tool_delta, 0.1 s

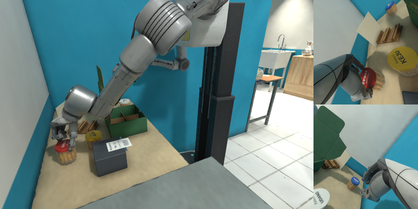R -269 269 1133, -42 88 -22, -79 -47 -40, 22, tips 15 31 134, 25 70 135, 7 70 135, -11 70 131. L -360 384 536, -13 97 -18, 85 1 -52, 36, tips 14 -22 133, 17 -101 137, 7 -47 73, -11 -44 65. Base. Camera 467, -1 38 92, 100 2 0

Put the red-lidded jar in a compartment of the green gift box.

R500500500500500500501t500499500i500501500m500500500r500499500 L497492456500500500485t500487498i500513501m500500497r500499497 B500500500
